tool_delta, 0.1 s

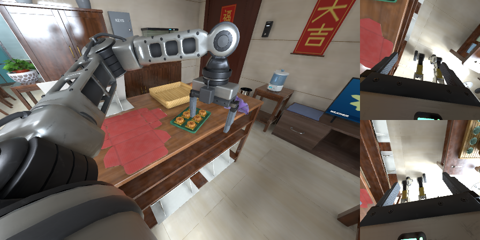R 444 140 122, 0 100 0, 75 0 -66, 110. L 90 218 308, 0 100 0, 75 0 -66, 110. Base. Head 41 35. Camera 461, 0 58 82, 100 0 0

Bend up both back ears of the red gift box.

R500500500 L500499500 B509501555 E499500
